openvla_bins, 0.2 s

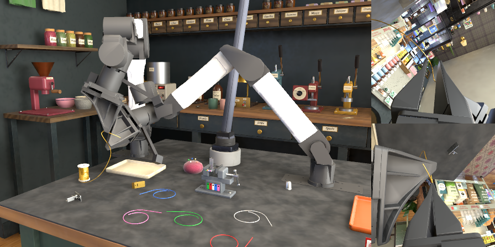R -195 12 830, -42 91 5, 6 9 -99, 0. L -189 55 840, -62 27 -74, 52 -55 -65, 17. Camera 1179, 0 -98 -18

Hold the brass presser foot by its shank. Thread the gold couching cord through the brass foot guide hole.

128 128 128 128 128 128 0 132 127 133 128 129 128 48
